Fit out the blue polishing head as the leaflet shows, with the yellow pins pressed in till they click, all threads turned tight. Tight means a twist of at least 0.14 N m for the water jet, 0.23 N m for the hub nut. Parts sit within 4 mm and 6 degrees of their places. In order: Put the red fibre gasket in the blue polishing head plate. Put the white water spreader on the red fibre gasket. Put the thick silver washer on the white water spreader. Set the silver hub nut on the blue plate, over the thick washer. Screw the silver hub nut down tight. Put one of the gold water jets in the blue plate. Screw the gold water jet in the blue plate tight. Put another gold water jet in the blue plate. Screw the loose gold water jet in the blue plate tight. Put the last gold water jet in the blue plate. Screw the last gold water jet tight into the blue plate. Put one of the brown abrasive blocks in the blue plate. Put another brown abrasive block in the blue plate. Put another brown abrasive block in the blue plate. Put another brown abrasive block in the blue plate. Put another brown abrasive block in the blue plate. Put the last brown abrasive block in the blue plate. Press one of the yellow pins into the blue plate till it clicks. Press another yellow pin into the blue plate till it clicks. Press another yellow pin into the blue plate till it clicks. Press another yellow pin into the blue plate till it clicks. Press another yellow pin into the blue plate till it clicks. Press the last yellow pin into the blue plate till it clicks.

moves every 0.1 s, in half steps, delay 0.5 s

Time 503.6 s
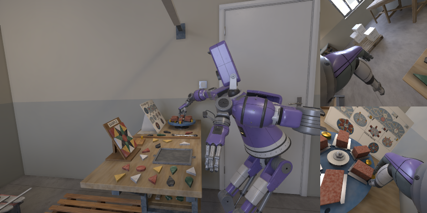C508 R551594729500600500402500520007t515530625i516560625m506543574r490540566e613534665 L547576422500600500553500585096t515512623i521394624m504394625r487393622e629538414

Rm500500497r500500497
Rm500500497r500500497
Rm500500497r500500497
Rm500500497r500500497
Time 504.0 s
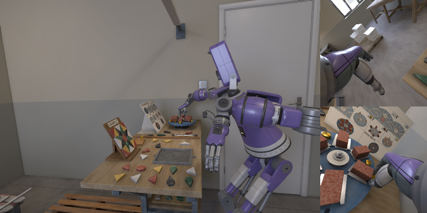C508 R551594729500600500402500520004t515532624i516558625m506543573r490540565e613534665 L547576422500600500553500585096t515512623i521394624m504394625r487393622e629538414

hold
Rm500500497r500501497
R500502500t501516495i503484494m500500497
R501508498t501519493i503482492m500500497
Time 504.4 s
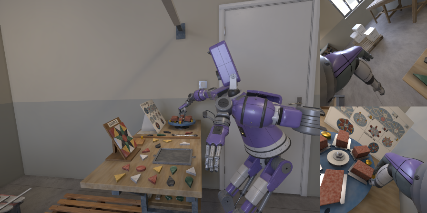C508 R551594729500600500402500520004t515532624i516558625m506544569r490540561e613534665 L547576422500600500553500585096t515512623i521394624m504394625r487393622e629538414

R500514497t501520493i503481492m500501498r500501499
R500518497t502517494i503483493m500501498
R501518498t502519494i503481493r500502499
R500520497
